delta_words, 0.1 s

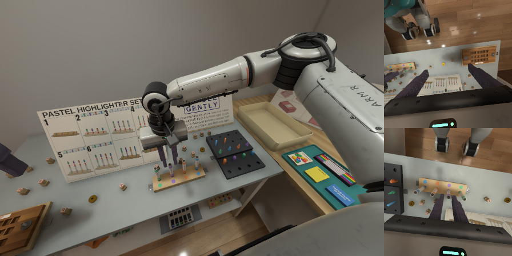R -81 407 266, 0 100 0, -95 0 -31, 26. L -398 219 107, 0 100 0, -94 0 -33, 128. Base. Head -19 42. Camera 1312, 0 67 74, 100 0 0

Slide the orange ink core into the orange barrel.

R right 21 up 10 away 14 tipaway 0 L right 0 B500500500 E501500
